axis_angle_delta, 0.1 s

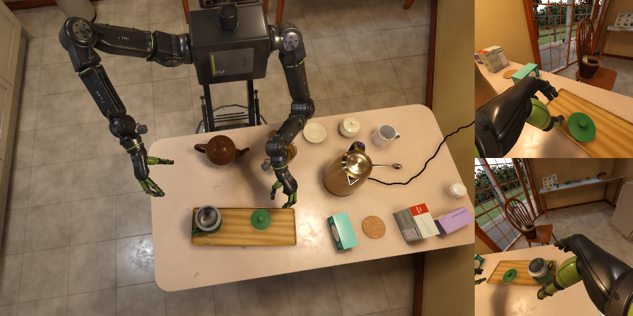R 503 -282 336, 25 66 -71, 94 -34 1, 96, tips 15 -12 123, 21 106 124, 4 106 125, -13 107 122, -28 104 102. L 594 125 140, 49 -34 -80, -68 -72 -11, 42, tips 15 -18 125, 24 -76 126, 6 -76 125, -10 -41 66, -21 -39 59. Base. Camera 836 -70 1335, -35 4 -94, 13 99 -1

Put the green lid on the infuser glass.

right position: 0.0 0.0 0.0; rotation: -0.63 0.52 0.58 0.1
left position: 2.0 -3.6 -3.0; rotation: 0.36 0.73 -0.58 5.5; gripper: 4.3; thumb: 0.0 0.1 0.0; index: 0.0 0.0 0.0; middle: 0.0 0.0 0.0; ring: 0.0 0.0 0.0; little: 0.0 0.0 0.0
base: 0.0 0.0 0.0
